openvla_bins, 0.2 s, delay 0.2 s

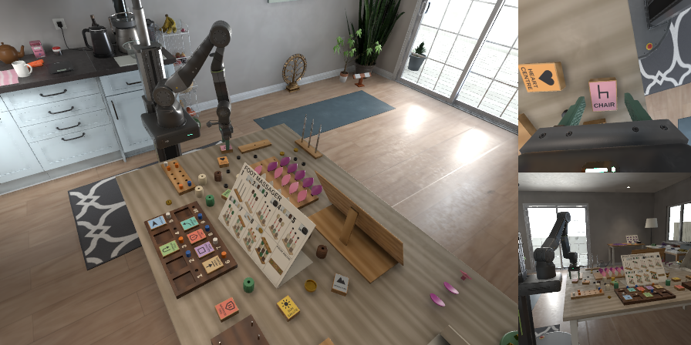R -196 -167 1717, -3 76 65, -34 -62 71, 72. Base. Camera 1042, 3 -76 -65

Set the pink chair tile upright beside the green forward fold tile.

128 132 131 128 128 128 146 128 128 128
